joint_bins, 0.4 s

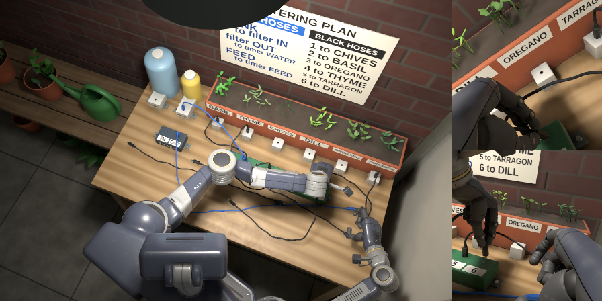R joints 55 31 -32 83 79 -75 -29, 546 -256 961, 19 64 -74, 87 23 43, 26, tips 16 19 107, 17 76 108, 6 43 74, -10 40 66, -21 39 60. L joints -11 80 -83 50 44 -76 82, 619 -108 944, -1 -11 -99, -97 -26 4, 1, tips 15 -38 124, 24 -53 125, 7 -55 125, -10 -42 60, -22 -41 54. Torso joints 587. Base. Camera -10 -162 2372, 33 27 -91, 60 -80 -2

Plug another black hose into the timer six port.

128 128 128 128 128 128 128 69 128 128 128 128 128 128 128 128 128 128 128 128 128 128 128 126 127 123 130 121 126 132 0 128 128 128 128 128 128 128 128 128 128 128 128 128 128 128 128 128 128 128
